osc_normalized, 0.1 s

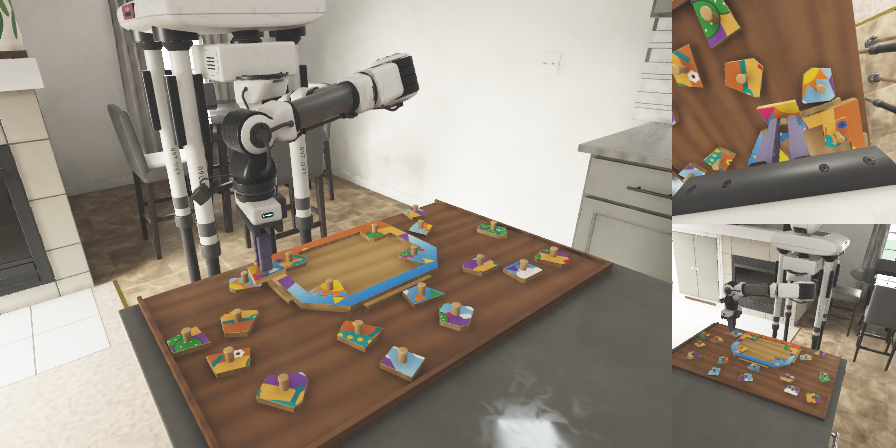R 629 -212 1002, 0 0 -100, -99 15 0, 12. Base. Camera 1248 -471 1358, -76 51 -40, 57 82 -4

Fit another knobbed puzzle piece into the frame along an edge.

[0.076, 0.151, 0.001, 0.004, -0.001, -0.028, 0.86, 0.000, 0.000, 0.000]
